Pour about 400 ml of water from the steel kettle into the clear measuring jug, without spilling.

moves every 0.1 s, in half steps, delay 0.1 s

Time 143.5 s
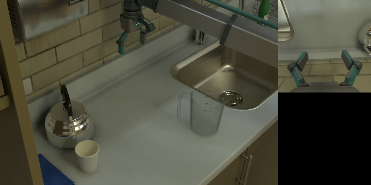C536 R497686568500600500429500429096e519635557

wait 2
R498500498 B500499500
R496500496 B500498500
R494500494 B500497500
R494500492 B500496500
R490500490 B500494500
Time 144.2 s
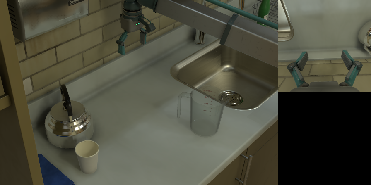C536 R497686568500600500429500429096e519635557

R490500488 B500493500
R488500488 B500492500
R486500486 B500492500
R482500484 B500491500
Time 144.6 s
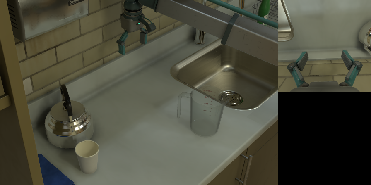C536 R498686568500600500429500429096e520635558

R482500482 B500490500
R480500480 B500489500
R480500478 B500488500
R478500476 B500487500
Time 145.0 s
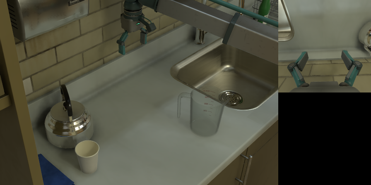C536 R498686568500600500429500429096e520635558

R476500474 B500487500
R474500474 B501486500
R472500472 B501485500
R470500474 B500484500
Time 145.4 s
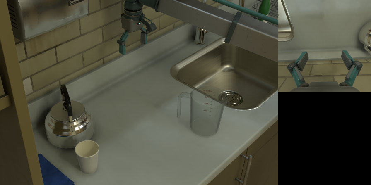C536 R498686568500600500429500429096e520635559

R472498472 B499484500
R470498468 B500484500
R468500468 B501484500
R468502468 B500483500
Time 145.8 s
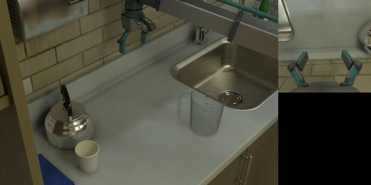C536 R498686568500600500429500429096e521634560

R470500468 B500482500
R470498466 B500482500
R466502468 B500482500
R466500466 B500482500
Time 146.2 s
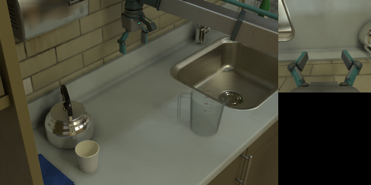C536 R498686569500600500429500429096e521634561

R468500464 B500482500
R466500466 B500482500
R466500466 B501482500
R466500466 B500482500
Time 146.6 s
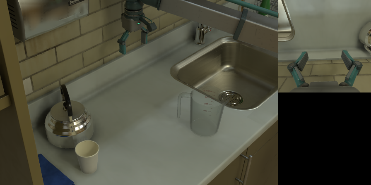C536 R498686569500600500429500429096e521634561

R468500468 B500483500
R470498466 B500483500
R466502468 B500483500
R468502468 B500483500
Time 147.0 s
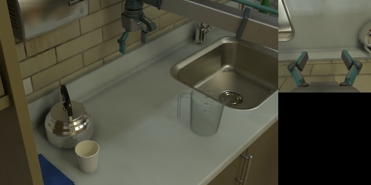C536 R498686569500600500429500429096e522634562

R470500470 B500484500
R472500470 B500485500
R472500470 B501485500
R474500472 B501486500
